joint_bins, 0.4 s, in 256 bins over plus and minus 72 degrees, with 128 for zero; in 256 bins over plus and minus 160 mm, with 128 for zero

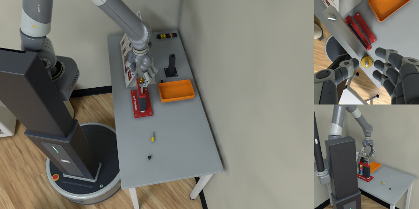R joints 56 16 -19 127 -4 45 16, 176 -395 1062, 0 0 -100, -31 -95 0, 34, tips 0 -30 176, 30 27 178, 0 27 178, -30 27 178. Torso joints 873. Base. Camera -561 -576 1981, 54 7 -84, 17 -99 3

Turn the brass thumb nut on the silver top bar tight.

133 128 134 128 125 128 99 54 128 130 128 128 126 128 128 126 128 128 126 128 128 128 128 128
